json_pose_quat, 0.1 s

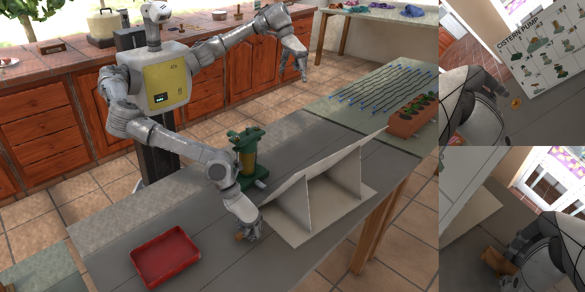R 863 -185 30, -9 1 -100, 99 13 -9, 17, tips 16 32 134, 25 66 135, 7 64 135, -11 47 60. L 593 308 324, 0 0 -100, -100 -1 0, 73, tips 9 10 133, 17 -112 134, 7 -47 85, -11 -44 73. Base. Camera 1288 -611 765, -65 51 -57, 63 78 -3
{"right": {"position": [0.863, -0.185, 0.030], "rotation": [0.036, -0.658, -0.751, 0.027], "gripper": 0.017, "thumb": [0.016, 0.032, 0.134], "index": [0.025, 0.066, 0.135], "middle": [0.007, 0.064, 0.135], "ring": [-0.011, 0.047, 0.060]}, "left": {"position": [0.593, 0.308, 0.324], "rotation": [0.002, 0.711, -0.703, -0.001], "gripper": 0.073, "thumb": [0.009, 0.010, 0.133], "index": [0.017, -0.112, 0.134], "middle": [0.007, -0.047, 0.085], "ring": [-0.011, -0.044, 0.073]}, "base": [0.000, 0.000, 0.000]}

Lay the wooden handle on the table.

{"right": {"gripper": 0.002, "thumb": [0.012, 0.047, 0.129], "index": [0.024, 0.058, 0.132], "middle": [0.006, 0.057, 0.132]}, "left": {"position": [0.592, 0.308, 0.324], "gripper": 0.072, "thumb": [0.009, 0.008, 0.134], "index": [0.016, -0.110, 0.135], "middle": [0.006, -0.047, 0.080], "ring": [-0.011, -0.043, 0.072]}}
